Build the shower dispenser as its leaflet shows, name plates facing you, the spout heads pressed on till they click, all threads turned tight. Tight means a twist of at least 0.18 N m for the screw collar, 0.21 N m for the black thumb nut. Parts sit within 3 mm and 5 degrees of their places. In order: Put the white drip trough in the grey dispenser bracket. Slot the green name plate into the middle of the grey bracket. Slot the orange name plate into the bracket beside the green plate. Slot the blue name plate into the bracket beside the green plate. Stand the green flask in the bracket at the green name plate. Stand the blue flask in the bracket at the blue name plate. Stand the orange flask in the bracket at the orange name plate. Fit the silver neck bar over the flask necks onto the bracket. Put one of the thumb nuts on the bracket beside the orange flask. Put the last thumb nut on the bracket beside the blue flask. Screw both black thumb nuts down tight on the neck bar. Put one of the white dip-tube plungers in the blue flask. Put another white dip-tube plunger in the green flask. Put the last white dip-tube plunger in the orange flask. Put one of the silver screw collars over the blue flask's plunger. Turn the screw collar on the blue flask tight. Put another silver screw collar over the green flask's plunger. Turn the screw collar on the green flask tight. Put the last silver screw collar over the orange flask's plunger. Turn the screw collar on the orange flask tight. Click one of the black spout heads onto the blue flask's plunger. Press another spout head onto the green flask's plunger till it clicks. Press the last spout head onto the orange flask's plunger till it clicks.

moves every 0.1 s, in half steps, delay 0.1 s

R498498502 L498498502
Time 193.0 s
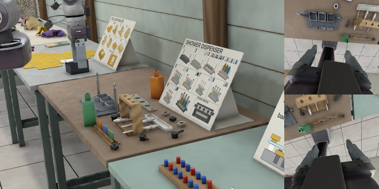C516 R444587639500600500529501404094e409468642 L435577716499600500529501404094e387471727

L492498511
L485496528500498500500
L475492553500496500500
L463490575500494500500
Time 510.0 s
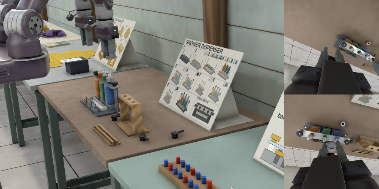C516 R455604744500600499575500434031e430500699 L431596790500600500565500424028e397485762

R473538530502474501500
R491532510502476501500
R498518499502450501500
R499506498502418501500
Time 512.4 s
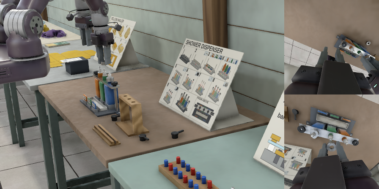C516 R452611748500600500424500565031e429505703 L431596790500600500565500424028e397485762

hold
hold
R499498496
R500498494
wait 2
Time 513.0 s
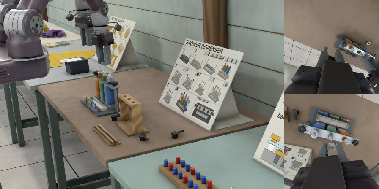C516 R452611748500600500424500565031e429505703 L431596790500600500565500424028e397485762

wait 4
R497508495
R496520493501498498500
R494532492501498496500
R494536492503500497500
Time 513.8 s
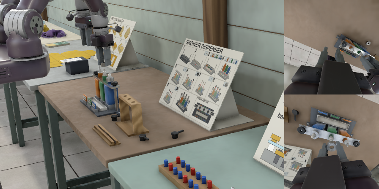C516 R451613747500600500424500565031e429506704 L431596790500600500565500424028e397485762

R496530493503500497500
R496520493
R497510495
R499504498
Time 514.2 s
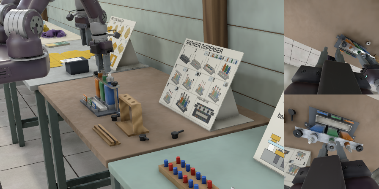C516 R450620746502600501424501565031e430509705 L431596791500600500565500424028e397485762

R499502498
R499502498
hold
R501502498
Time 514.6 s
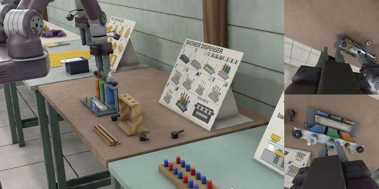C516 R450621746502600501424501565031e430509706 L431596791500600500565500424028e397485762

hold
R499504498
hold
hold
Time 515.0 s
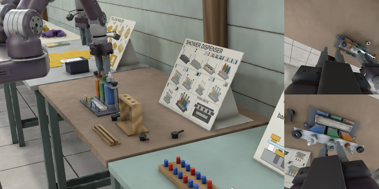C516 R450621746502600501424501565031e430509706 L431596790500600500565500424028e397485762

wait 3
R499498498
R499492498
R499482498
R499472496
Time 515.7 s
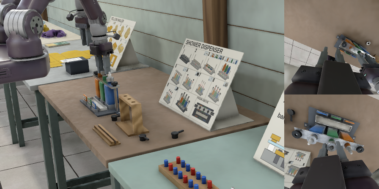C516 R450620746502600501424501565031e430508705 L431597791500600500565500424028e397485762

R499462496
R499458496
R499466498
R499478498
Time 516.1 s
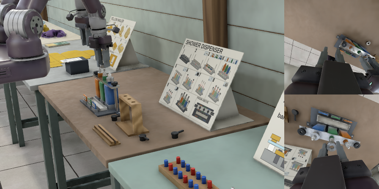C516 R450612746502600502424501565031e428503702 L431596790500600500565500424028e397485762

R499488498
hold
R499498498
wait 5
R501510498
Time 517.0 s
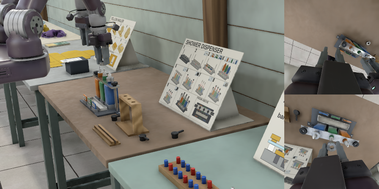C516 R450611746502600501424501565031e428503702 L431596791500600500565500424028e397485762

R501522498
R501532498499500502500
R501536498
R499532498499500502500
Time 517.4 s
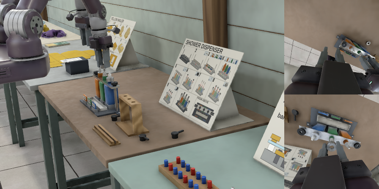C516 R451616746501600501424501565031e430507704 L431596791500600500565500424028e397485762

R499520498
R499510498
R499504498
R499502498
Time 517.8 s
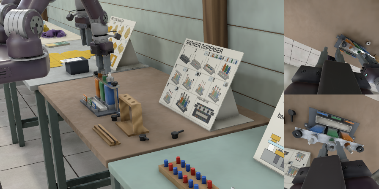C516 R451621746501600500424500565031e430509706 L431596791500600500565500424028e397485762

R499502498
R499502498
R499502498
R499502498
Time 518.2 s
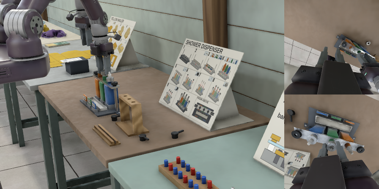C516 R450622746501600500424500565031e430510706 L431596791500600500565500424028e397485762

R499502498
hold
hold
hold
